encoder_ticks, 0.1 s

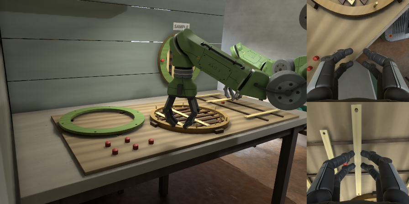R joints 63 -22 82 48 128 138 -59, 267 -556 55, 0 0 -100, -56 83 0, 12, tips 18 -14 146, 18 14 146, -18 14 146, -18 -14 146. L joints -21 41 4 73 108 162 114, 587 4 91, 0 0 -100, -97 25 0, 24, tips 18 20 147, 18 -20 146, -18 -19 146, -18 20 146. Torso joints 670. Base. Camera 636 739 350, 6 -97 -25, -100 -7 3
2761,1796,2986,2590,3501,3617,1374,12,18,-14,146,18,14,146,-18,14,146,-18,-14,146,1811,2510,2096,2876,3277,3886,3347,24,18,20,147,18,-20,146,-18,-19,146,-18,20,146,670,0,0,2048

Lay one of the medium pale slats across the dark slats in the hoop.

2739,1778,3029,2597,3453,3679,1425,0,18,0,139,18,-8,136,-18,-8,135,-18,8,136,1811,2510,2096,2876,3277,3886,3347,24,18,20,147,18,-19,146,-18,-19,146,-18,20,146,670,0,0,2048
